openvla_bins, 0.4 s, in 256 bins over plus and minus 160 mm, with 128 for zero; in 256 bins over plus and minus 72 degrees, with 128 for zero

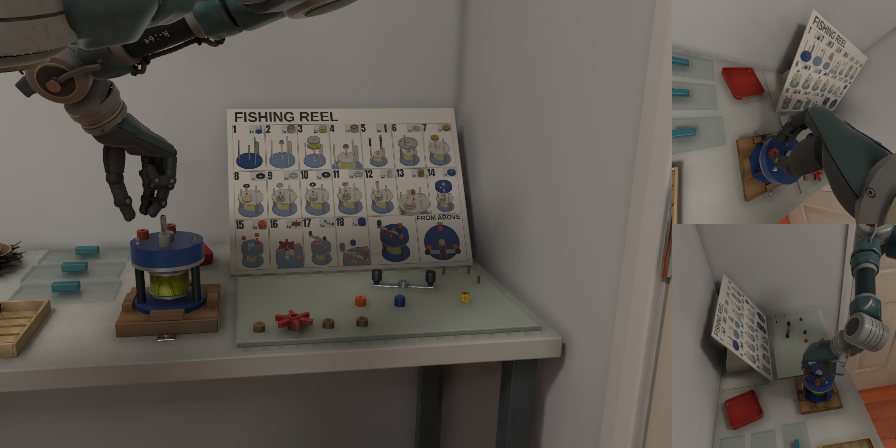R -271 -22 881, -1 97 26, 53 -21 82, 17, tips 16 31 124, 24 63 125, 7 63 126, -10 40 66, -22 39 59. Base. Camera 361, 1 -97 -26

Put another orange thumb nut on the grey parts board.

130 147 129 128 128 128 46 128 128 128 128 128 128 128 128 128 128 128 128 128 128 128 128 128 128
